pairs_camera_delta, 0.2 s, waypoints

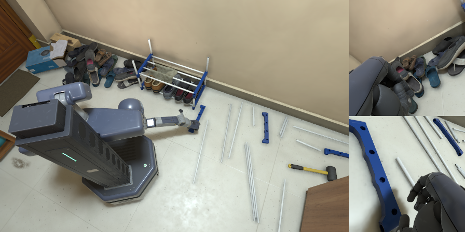R 156 95 1676, 1 49 87, 97 -22 11, 13, tips 17 27 106, 18 67 108, 6 43 74, -10 40 66, -22 39 60. L -687 -186 1523, 9 15 99, -9 99 -14, 0, tips 21 -44 80, 17 -47 124, 7 -43 74, -10 -40 66, -22 -38 60. Base. Camera 1586, -5 -48 -88

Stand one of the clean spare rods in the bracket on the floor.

R: position x=+19 y=+44 z=-23 rotation rx=+0.6 ry=+5.0 rz=+7.6 grip=-1 thumb thumb_x=+0 thumb_y=+0 thumb_z=+0 index index_x=+0 index_y=+0 index_z=+0 middle middle_x=+0 middle_y=+0 middle_z=+0 ring ring_x=+0 ring_y=+0 ring_z=-1 little little_x=+0 little_y=+0 little_z=+0 | L: position x=+0 y=+0 z=+0 rotation rx=-0.2 ry=+0.0 rz=-0.5 thumb thumb_x=+1 thumb_y=-1 thumb_z=+1 index index_x=-1 index_y=+0 index_z=+1 middle middle_x=+0 middle_y=+0 middle_z=+0 ring ring_x=+0 ring_y=+1 ring_z=+1 little little_x=+0 little_y=+0 little_z=+1 | base forward=+0 left=+1 turn_left=-0.1
